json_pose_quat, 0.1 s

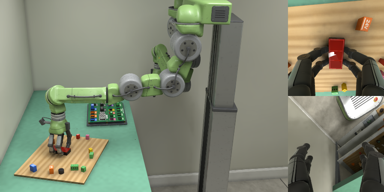R 189 -438 44, 0 0 -100, 50 87 0, 126, tips 18 -74 147, 18 74 147, -18 74 147, -18 -74 147. L 604 278 25, 0 0 -100, -22 -98 0, 34, tips 18 26 146, 18 -25 146, -18 -26 146, -18 25 146. Base. Camera 182 1585 805, 4 -93 -37, -100 -5 2
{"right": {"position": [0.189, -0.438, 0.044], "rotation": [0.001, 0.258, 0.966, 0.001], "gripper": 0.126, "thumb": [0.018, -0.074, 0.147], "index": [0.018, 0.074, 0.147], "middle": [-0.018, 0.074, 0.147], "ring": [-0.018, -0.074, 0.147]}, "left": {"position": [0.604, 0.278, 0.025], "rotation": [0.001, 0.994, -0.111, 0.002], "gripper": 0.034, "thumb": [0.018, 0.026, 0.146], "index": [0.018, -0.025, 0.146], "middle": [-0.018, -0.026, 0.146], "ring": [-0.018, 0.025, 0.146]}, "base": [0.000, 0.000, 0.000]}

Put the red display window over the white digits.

{"left": {"position": [0.604, 0.276, 0.032], "rotation": [0.001, 0.994, -0.109, 0.001], "gripper": 0.017, "thumb": [0.018, 0.017, 0.144], "index": [0.018, -0.013, 0.143], "middle": [-0.018, -0.014, 0.143], "ring": [-0.018, 0.013, 0.143]}}
